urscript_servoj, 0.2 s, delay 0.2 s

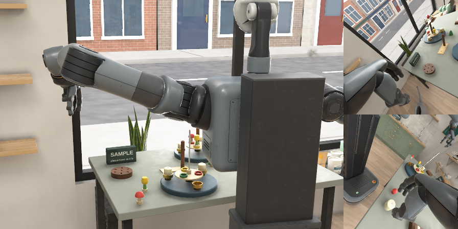R joints 8 74 -17 124 106 -74 -65, 404 -242 89, 0 0 -100, -18 98 0, 46, tips 17 16 123, 26 78 125, 6 78 125, -13 40 66. L joints 72 127 -74 109 125 -52 -21, 459 528 312, 0 0 -100, -96 27 -1, 48, tips 17 -15 124, 26 -79 125, 6 -79 125, -13 -40 67. Torso joints 675. Base. Camera -1097 447 670, 96 -17 -24, -17 -98 1
servoj([0.1476, 1.2999, -0.3017, 2.1596, 1.8471, -1.2919, -1.1413]) # right
rq_move(133) # right
set_thumb([0.017, 0.016, 0.123]) # right
set_index([0.026, 0.078, 0.125]) # right
set_middle([0.006, 0.078, 0.125]) # right
set_ring([-0.013, 0.040, 0.066]) # right
servoj([1.2597, 2.2215, -1.2932, 1.9031, 2.1892, -0.9073, -0.3725]) # left
rq_move(128) # left
set_thumb([0.017, -0.015, 0.124]) # left
set_index([0.026, -0.079, 0.125]) # left
set_middle([0.006, -0.079, 0.125]) # left
set_ring([-0.013, -0.040, 0.067]) # left
set_torso([0.675])
set_base([0.000, 0.000, 0.0000])

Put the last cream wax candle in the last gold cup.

servoj([0.1402, 1.2674, -0.3482, 2.1366, 1.7935, -1.2670, -1.1653]) # right
set_index([0.026, 0.079, 0.125]) # right
set_index([0.027, -0.079, 0.125]) # left
set_middle([0.006, -0.080, 0.125]) # left
set_ring([-0.013, -0.040, 0.066]) # left
